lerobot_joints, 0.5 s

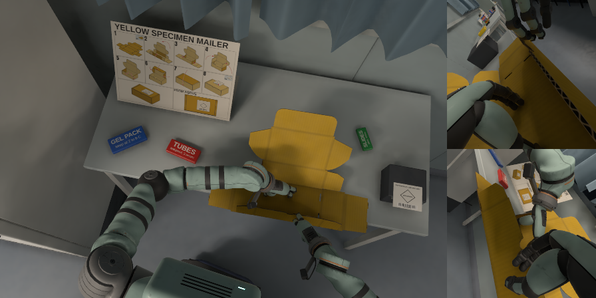R joints 21 68 -38 135 46 -49 32, 398 -177 863, 28 6 -96, 62 75 23, 17, tips 13 25 104, 18 53 106, 3 56 106. L joints 61 21 -60 83 75 -64 15, 481 -80 814, 0 -1 -100, -37 93 -1, 67, tips 12 0 105, 17 -79 106, 3 -81 105. Torso joints 239. Base. Camera 130 -23 2070, 33 13 -94, 37 -93 0
{"right_j1.pos": 21.4, "right_j2.pos": 68.0, "right_j3.pos": -38.4, "right_j4.pos": 134.6, "right_j5.pos": 46.5, "right_j6.pos": -49.0, "right_j7.pos": 32.1, "right_grip.pos": 21, "right_thumb_x.pos": 12.6, "right_thumb_y.pos": 25.2, "right_thumb_z.pos": 104.3, "right_index_x.pos": 17.5, "right_index_y.pos": 53.2, "right_index_z.pos": 105.5, "right_middle_x.pos": 3.4, "right_middle_y.pos": 55.9, "right_middle_z.pos": 105.8, "left_j1.pos": 61.4, "left_j2.pos": 20.6, "left_j3.pos": -60.2, "left_j4.pos": 82.9, "left_j5.pos": 74.7, "left_j6.pos": -63.7, "left_j7.pos": 14.9, "left_grip.pos": 84, "left_thumb_x.pos": 11.9, "left_thumb_y.pos": 0.1, "left_thumb_z.pos": 104.7, "left_index_x.pos": 17.3, "left_index_y.pos": -78.8, "left_index_z.pos": 105.7, "left_middle_x.pos": 3.2, "left_middle_y.pos": -81.2, "left_middle_z.pos": 104.7, "t1.pos": 238.9, "forward.pos": 0.0, "left.pos": 0.0, "turn_left.pos": 0.0}

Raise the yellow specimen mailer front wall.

{"right_j1.pos": 3.0, "right_j2.pos": 62.8, "right_j3.pos": -27.2, "right_j4.pos": 138.5, "right_j5.pos": 30.9, "right_j6.pos": -47.6, "right_j7.pos": 45.5, "right_grip.pos": 19, "right_thumb_x.pos": 12.2, "right_thumb_y.pos": 24.5, "right_thumb_z.pos": 104.5, "right_index_x.pos": 17.5, "right_index_y.pos": 52.8, "right_index_z.pos": 105.4, "right_middle_x.pos": 3.0, "right_middle_y.pos": 53.6, "right_middle_z.pos": 105.7, "left_j1.pos": 60.9, "left_j2.pos": 20.3, "left_j3.pos": -60.5, "left_j4.pos": 82.0, "left_j5.pos": 74.5, "left_j6.pos": -63.2, "left_j7.pos": 14.2, "left_grip.pos": 85, "left_thumb_x.pos": 12.8, "left_thumb_y.pos": 0.9, "left_thumb_z.pos": 104.7, "left_index_x.pos": 17.4, "left_index_y.pos": -79.3, "left_index_z.pos": 105.7, "left_middle_x.pos": 3.0, "left_middle_y.pos": -79.8, "left_middle_z.pos": 104.9, "t1.pos": 238.4, "forward.pos": -0.2, "left.pos": 0.0, "turn_left.pos": 0.0}
